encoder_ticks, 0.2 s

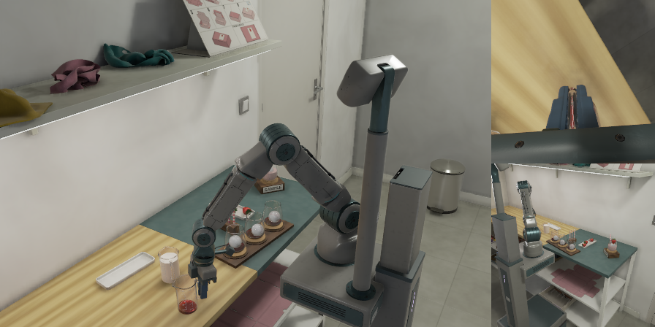R joints -63 34 -14 113 17 30 -22, 357 384 42, 4 7 -100, -86 51 0, 8. Torso joints 529. Base. Camera -399 1248 1015, 51 -76 -42, -84 -55 -2
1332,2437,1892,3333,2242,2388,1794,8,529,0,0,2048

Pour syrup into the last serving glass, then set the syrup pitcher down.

1333,2436,1893,3332,2242,2387,1792,0,529,0,0,2048
